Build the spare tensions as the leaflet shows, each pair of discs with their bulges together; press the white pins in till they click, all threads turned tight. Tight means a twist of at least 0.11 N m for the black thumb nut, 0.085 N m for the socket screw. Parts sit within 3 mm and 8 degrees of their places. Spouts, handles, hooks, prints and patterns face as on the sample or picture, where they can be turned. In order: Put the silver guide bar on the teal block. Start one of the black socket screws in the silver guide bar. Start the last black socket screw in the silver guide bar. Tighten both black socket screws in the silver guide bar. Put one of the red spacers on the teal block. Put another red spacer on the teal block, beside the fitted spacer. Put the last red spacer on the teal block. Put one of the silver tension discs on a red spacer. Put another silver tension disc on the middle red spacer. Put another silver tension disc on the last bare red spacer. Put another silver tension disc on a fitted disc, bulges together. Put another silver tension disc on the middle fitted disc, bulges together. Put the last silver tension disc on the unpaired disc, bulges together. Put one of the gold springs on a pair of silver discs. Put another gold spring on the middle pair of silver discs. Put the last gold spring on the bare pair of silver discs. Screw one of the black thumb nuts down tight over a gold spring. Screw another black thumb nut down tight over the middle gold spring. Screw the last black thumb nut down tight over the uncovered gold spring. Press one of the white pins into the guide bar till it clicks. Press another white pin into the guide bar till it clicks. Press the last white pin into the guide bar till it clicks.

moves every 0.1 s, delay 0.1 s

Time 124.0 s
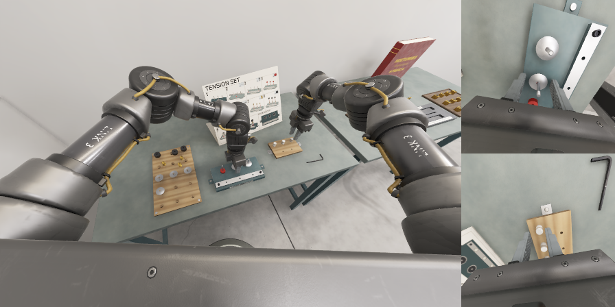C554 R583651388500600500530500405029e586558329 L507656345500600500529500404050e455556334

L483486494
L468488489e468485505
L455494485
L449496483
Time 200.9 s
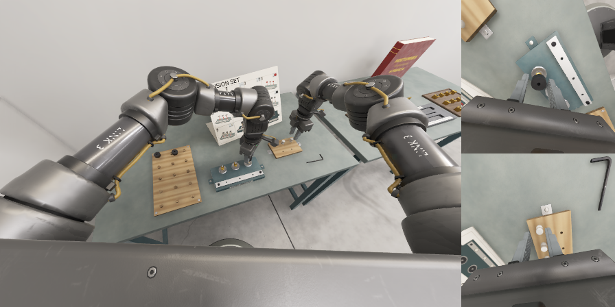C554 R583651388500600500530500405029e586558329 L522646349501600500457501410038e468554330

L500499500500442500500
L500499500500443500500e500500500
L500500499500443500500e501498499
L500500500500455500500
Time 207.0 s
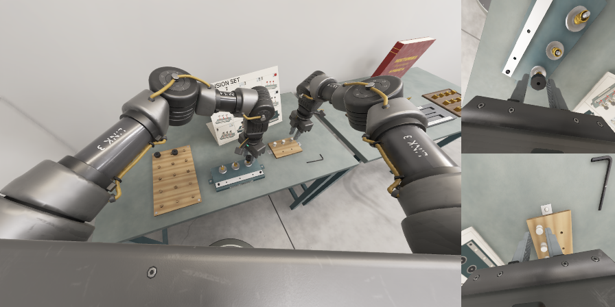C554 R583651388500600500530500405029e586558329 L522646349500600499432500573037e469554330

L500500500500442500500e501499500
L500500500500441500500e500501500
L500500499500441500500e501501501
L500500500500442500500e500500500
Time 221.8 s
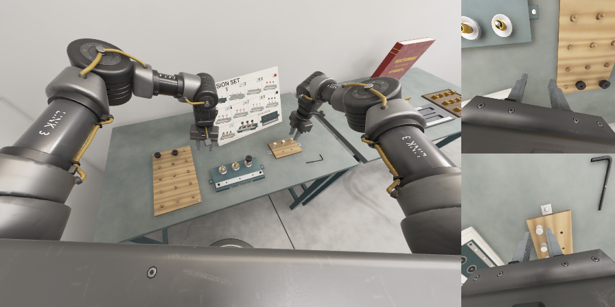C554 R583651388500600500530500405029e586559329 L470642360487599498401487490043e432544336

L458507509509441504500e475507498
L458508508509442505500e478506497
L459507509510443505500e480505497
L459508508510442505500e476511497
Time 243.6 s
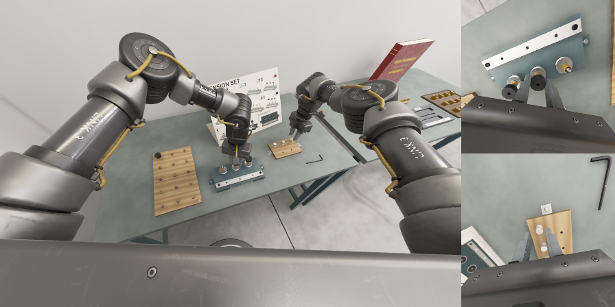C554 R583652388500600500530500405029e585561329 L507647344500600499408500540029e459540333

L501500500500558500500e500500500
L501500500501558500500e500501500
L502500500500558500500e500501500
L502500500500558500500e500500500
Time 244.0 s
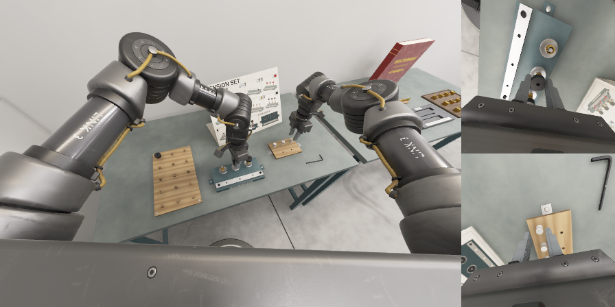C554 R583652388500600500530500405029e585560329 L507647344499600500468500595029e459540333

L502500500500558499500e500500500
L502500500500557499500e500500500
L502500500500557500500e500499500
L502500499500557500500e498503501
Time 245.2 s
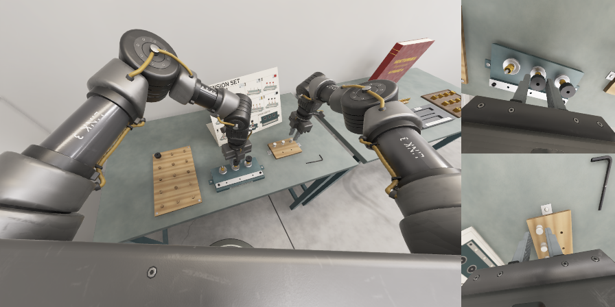C554 R583652388500600500530500405029e585561329 L507647344500600500593500537038e460539332

hold
L500500500500498500500
L500500500500480500500
L500499500500458500500
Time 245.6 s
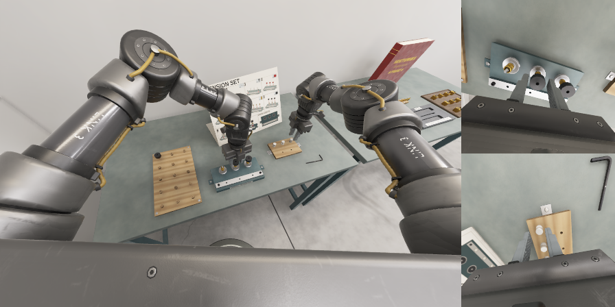C554 R583652388500600500530500405029e585561329 L507648344500600500591500541038e460539332

L500499500500445499500
L499500500500442500500
L499501500500441500500
L500500500500441500500
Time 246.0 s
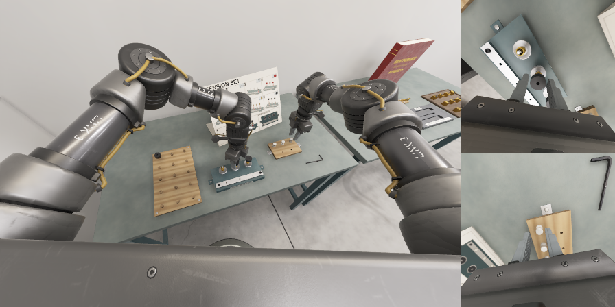C554 R583652388500600500530500405029e585561329 L507647344500600500535501594038e456545334

L500500500500442500500
L500500500500442500500
L500500500500442500500
L500500500500441500500e498505500
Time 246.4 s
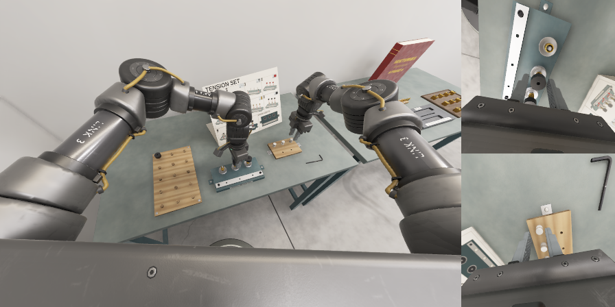C554 R583652388500600500530500405029e585561329 L507647345500600500454500589038e453552335

L500500499500441500500e501497500
L500500499500441500500e501498501
L500500499500441500500e501499501
L500499500500441500500
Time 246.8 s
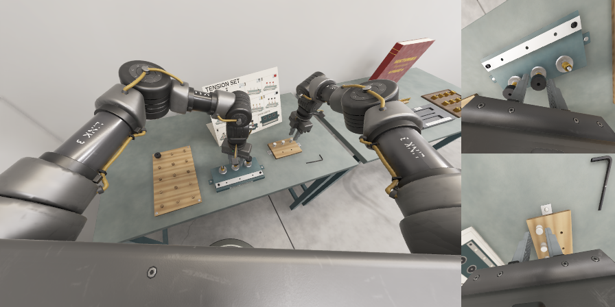C554 R583652388500600500530500405029e585560329 L507647344500600500403500523038e452552335

L500499500500442500500e501501501
L500501500500442500500e502499500
L500500500500441500500e502496500
L500500499500441500500e501498500
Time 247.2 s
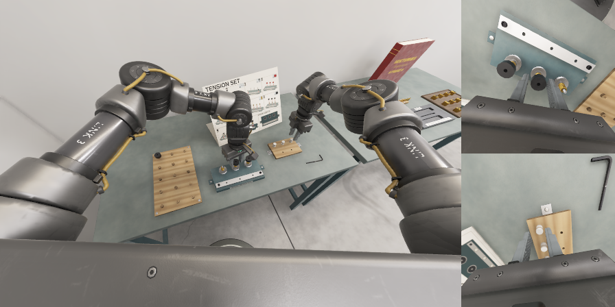C554 R583652388500600500530500405029e585561329 L507648344500600500419500442038e453553335

L500500499500442500500e501499500
L500500500500441500500e502500501
L500499501500442500500e500503500
L500499500500442500500e499500499
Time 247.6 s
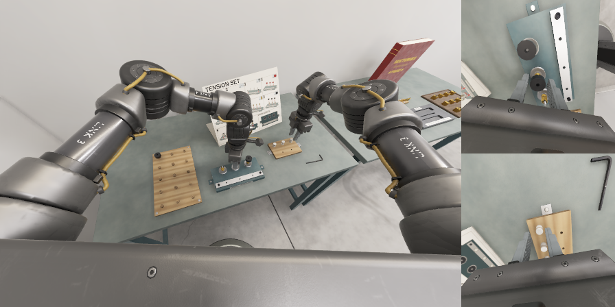C554 R583652388500600500530500405029e585561329 L507647344500600500491500400038e453552335

L500500500500441500500e499502499
Re501497500 L500500499500443500500e500499500
L500500500500460499500
hold
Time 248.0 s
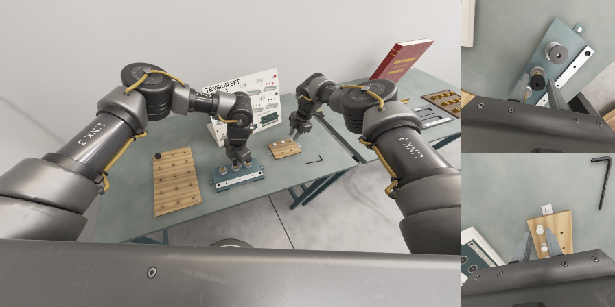C554 R583653388500600500530500405029e585560329 L507648344500600500566500425038e453553335

L500499500500497500500
hold
hold
L500500500500500500463
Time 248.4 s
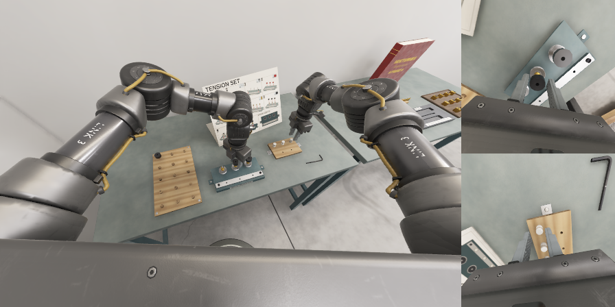C554 R583652388500600500530500405029e585560329 L507647344500600500571500430038e453553335

hold
hold
L500500499
L500500499500502500500e501496500
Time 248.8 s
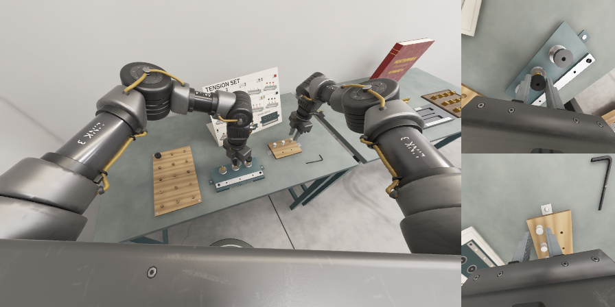C554 R583652388500600500530500405029e585560329 L507647345500600500571500430029e453553335

L500500499500520500500e502493500
L500500499499542500500
L500500499499555500500e504485500
L500500499500558500500
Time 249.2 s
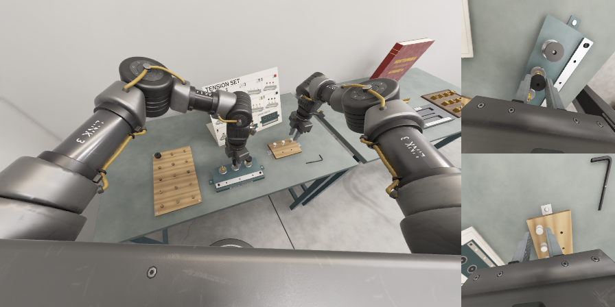C554 R583652388500600500530500405029e585560329 L507647345500600500539500408029e454551335

L500500500500559500500
L500500500500559500500e509484497
L500500500500558500500
L500500500500558500500
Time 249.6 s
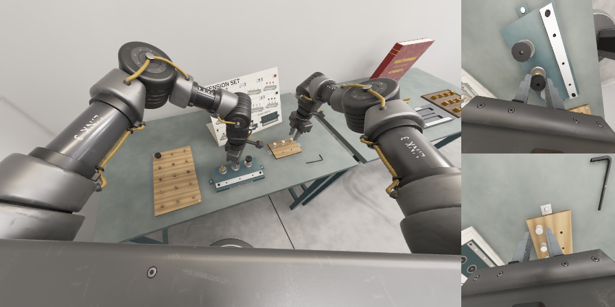C554 R583652388500600500530500405029e585560329 L507647345500600500456500410029e457544334

L500500501500558500500e505492498
L500500501500558500500e500500500
L500500501501558500500
L500500501501558500500e500500500
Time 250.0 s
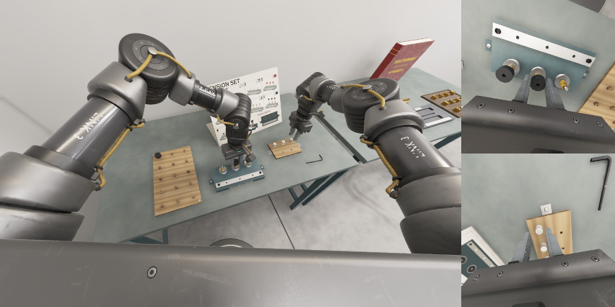C554 R583652388500600500530500405029e585560329 L507647344500600499404500474029e458541333

L500500501501559500500e497502501
L501500501500559500500
L501500501500559500500e500500500
L501500501500559500500e498504501
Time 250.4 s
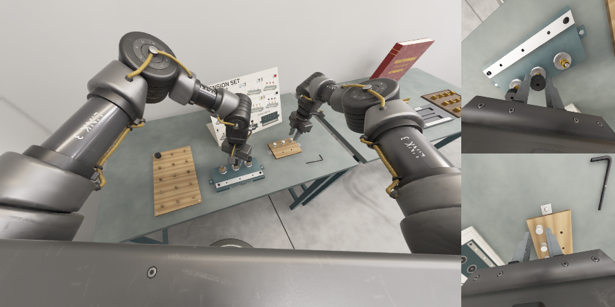C554 R583652388500600500530500405029e585560329 L507647344500600499417500555029e459540333

L501500501500559500500e498503501
L501500501500558499500e500500500
L502500501500559499500e500500500
L502500500500559499500e499499500
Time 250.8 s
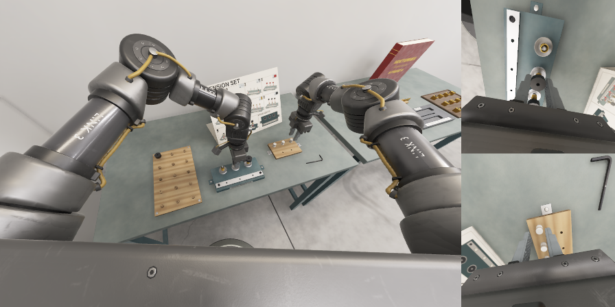C554 R583652388500600500530500405029e585560329 L507648345499600499487500599029e459541333

L502500500500558499500e500501500
L502500500500558500500e498503501
L502500500500559500500
L501500499500558499500
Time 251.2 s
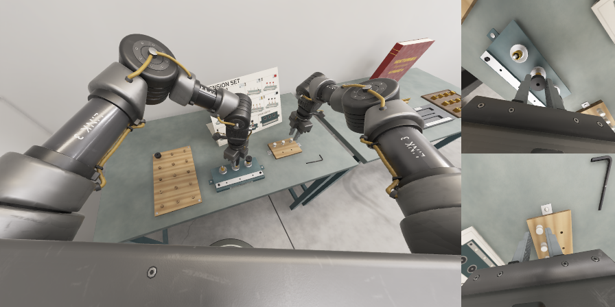C554 R583652388500600500530500405029e585560329 L507648345499600500566501575029e459541333

L501500499500539499500
L501500499500517500500
hold
hold
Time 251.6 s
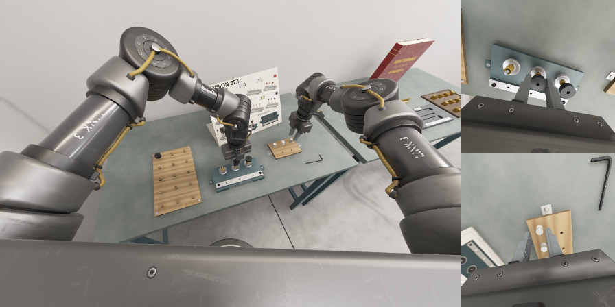C554 R583653388500600500530500405029e585560329 L507648345500600500593500537029e460538332

L501500499500499500510
L501500499500499500509
hold
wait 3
L500500500500498500500
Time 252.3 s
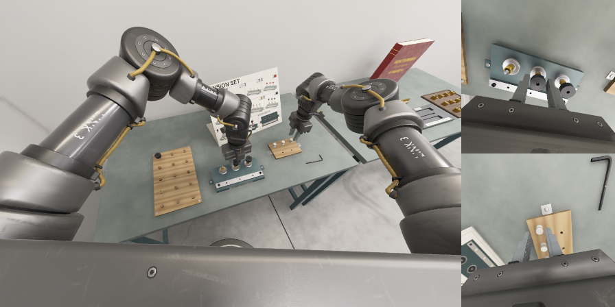C554 R583652388500600500530500405029e585560329 L507648345500600500593500537038e461538332

L500500500500480500500
L499500500500457500500
L500500500500444500500
L500500500500440499500
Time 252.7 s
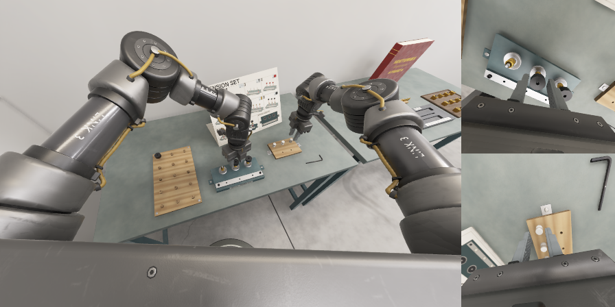C554 R583652388500600500530500405029e585560329 L507648345500600500578500563038e459541333

L500500500500439500500
L500500500500440500500
L500500500500440500500
L500500500500440500500
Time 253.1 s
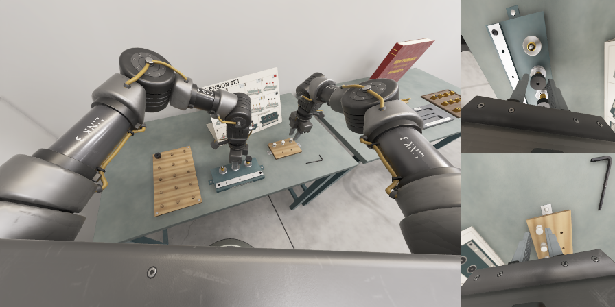C554 R583652388500600500530500405029e585560329 L507648345500600500501500600038e455548334

L500500500500441500500
L500500500500440500500e498508501
L500500499500440500500e499503500
L500500499500440500500e501500501
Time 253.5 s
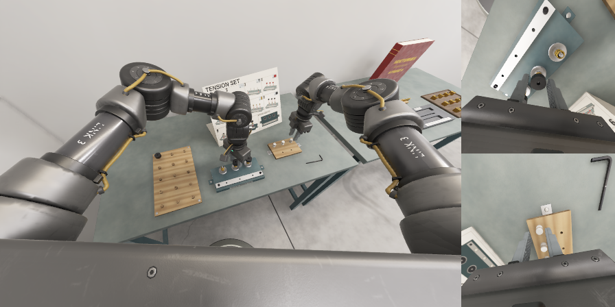C554 R583652388500600500530500405029e585560329 L507648345500600500424500565038e453553335

L500500499500440500500e500500500
L500500500500440500500e501500500
L500499500500440500500e501499500
L500500500500440500500e501500500
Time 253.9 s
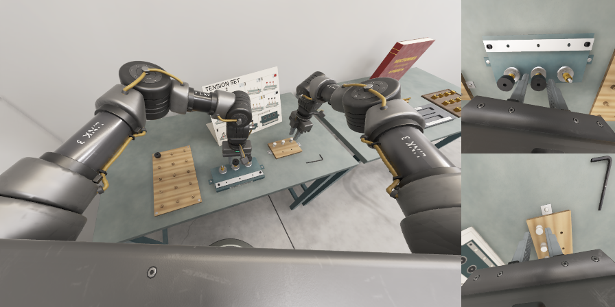C554 R583652388500600500530500405029e585560329 L507647344500600500401500484038e452553335

L500501499500439500500e502498500
L501499500500440500500
L500499500500440500500e500501500
L499500500500440499500e498501501
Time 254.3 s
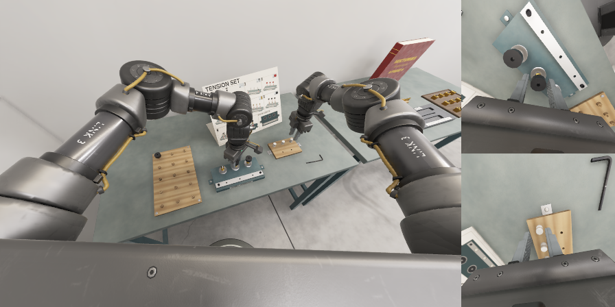C554 R583652388500600500530500405029e585560329 L507647344500600500449500414038e453553335

L500500500500440499500e500499501
L500500499499439500500e501501500
L500500499499441500500e501500500
L500500499500442500500e499503500
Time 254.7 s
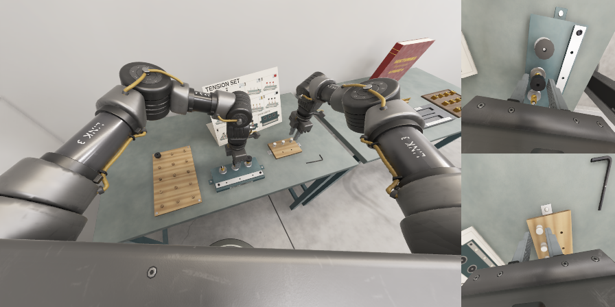C554 R583652388500600500530500405029e585560329 L507647344500600500534500406038e453553335

L500500500500460500500e500500500
L500500500500482500500
hold
hold
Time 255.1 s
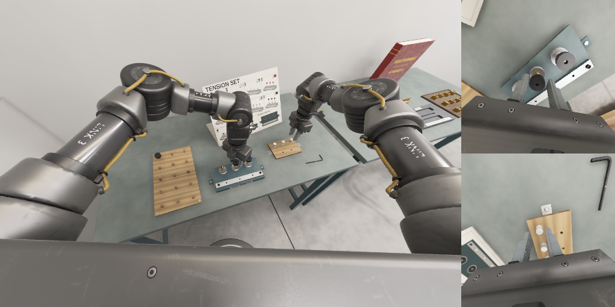C554 R583652388500600500530500405029e585560329 L507648344500600500580500440038e453554335

L500500500500501500463
hold
hold
hold
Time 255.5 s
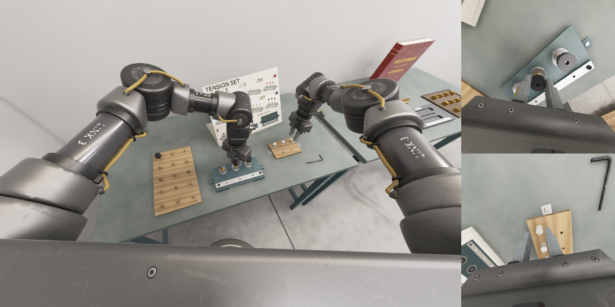C554 R583652388500600500530500405029e585560329 L507648345500600500580500440028e453554335

L501499499500501500500
L501499499500518500500
L501499499500540500500
L501499499500552500500
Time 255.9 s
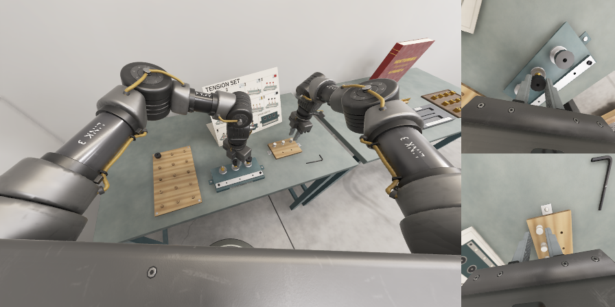C554 R583652388500600500530500405029e585560329 L507648345500600500568500427027e453553335

L501499499500555500500e504484500
L500499499500556500500
L500499499500555500500
L500499499500555500500e509484497
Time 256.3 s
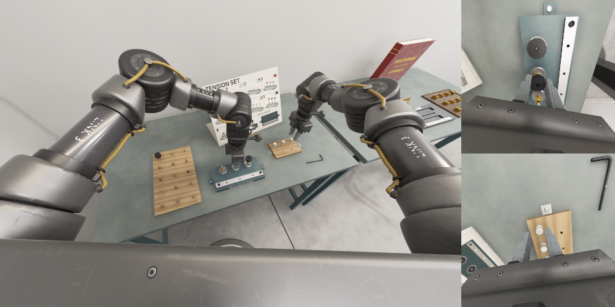C554 R583652388500600500530500405029e585560329 L507647344500600500494500400027e455547334

L500499500500555500500
L501499500501555500500
L501499500501555500500e505492498
L501499500501556500500e502496499
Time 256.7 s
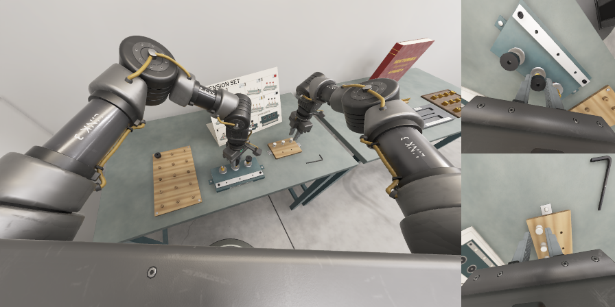C554 R583652388500600500530500405029e585560329 L507648344500600500424500435027e458542333

L501499500501555500500e499498500
L501499501501555500500e500500500
L501499501501555500500e500499500
L502499501501555500500e500500500
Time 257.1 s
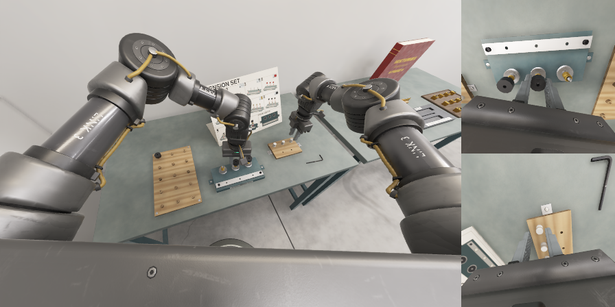C554 R583652388500600500530500405029e585560329 L507648344500600500400500510027e459541333

L502499501501555500500e500499500
L502499501501556500500e500499500
L502499500501555500500e500500500
L502499500501556500500e500500500
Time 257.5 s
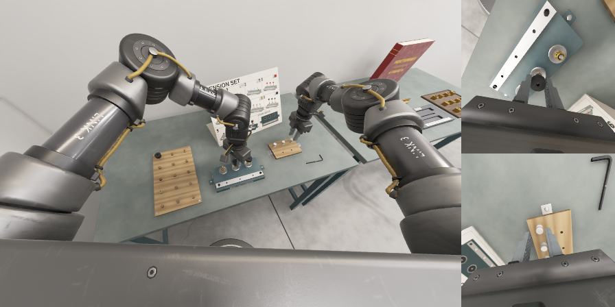C554 R583652388500600500530500405029e585560329 L507648344500600499438501579027e459541333

L503499500501556500500e500500500
L503499500501555499500e500501500
L503499500501555499500e500500500
L503499499501556499500e500499500
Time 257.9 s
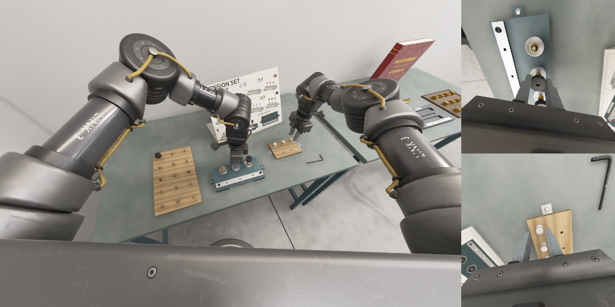C554 R583652388500600500530500405029e585560329 L507648344500600499513501599027e459541333

L503499499501556499500e500499500
L503499499501556499500e499498500
L503499499500554499500
L500499499500496500500e500500500
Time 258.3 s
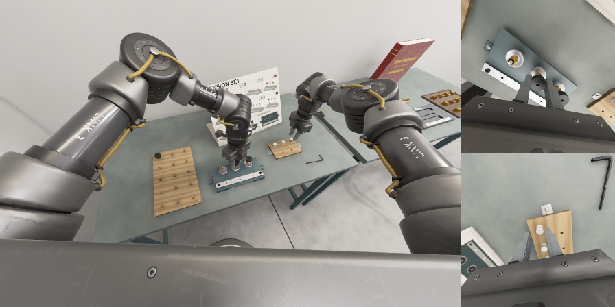C554 R583652388500600500530500405029e585560329 L507648345499600500580501559027e459540332

hold
hold
L500499499500497500500
hold
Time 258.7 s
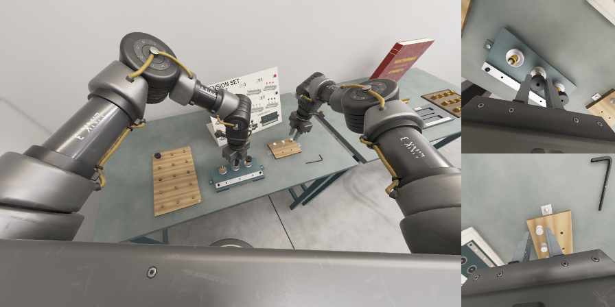C554 R583652388500600500530500405029e585560329 L507648344499600500573501568027e459540332

L500499499500498500516
hold
hold
L500500500
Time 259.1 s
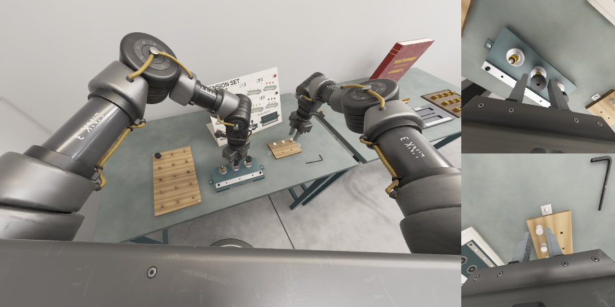C554 R583652388500600500530500405029e585560329 L507648344499600500572501569043e459540333

L500500501
L499489501
L497476500500498500500
L488469502500481500500
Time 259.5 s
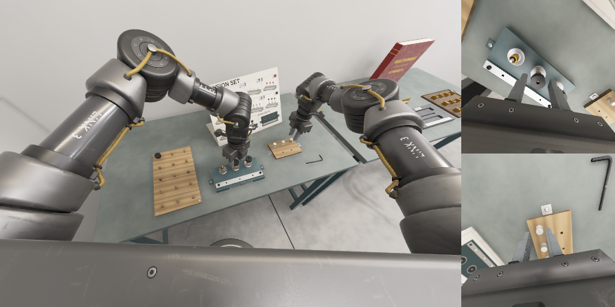C554 R583652388500600500530500405029e585560329 L507645345500600500572501570043e459539332

L476470503500459500500
L464481506500446500500
L456495508500443500500
L454504508500443500500
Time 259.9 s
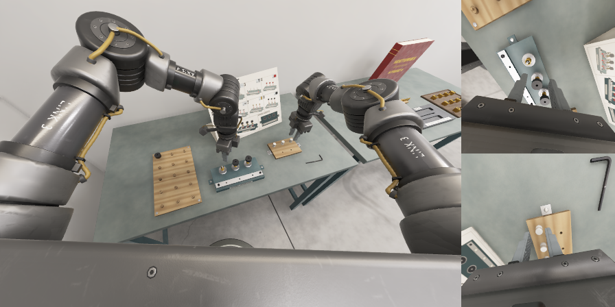C554 R583652388500600500530500405029e585560329 L495635347500600500520500598043e447533334

L454507508500443500500
L455507507500443500500e456510499
L455507507500443500500
L455507507500443500500
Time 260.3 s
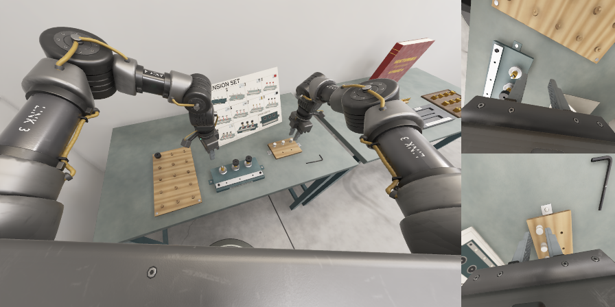C554 R583652388500600500530500405029e585560329 L476637350500600500442500581043e427538335

L454507507500443500500
L454507508500443500500
L454507508500442500500
L455507508500443500500e466509488
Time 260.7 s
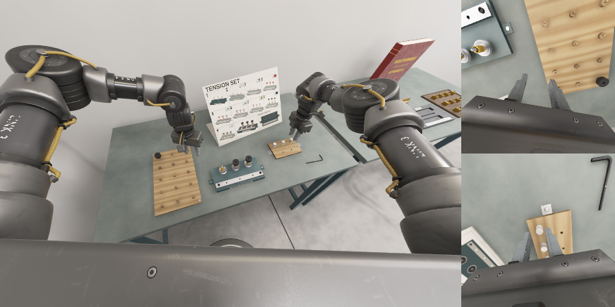C554 R583652388500600500530500405029e585560329 L457641353500600500401500511043e409544332

L454507507500443500500
L455507507500444500500
L455507507500443500500
L455507508500443500500
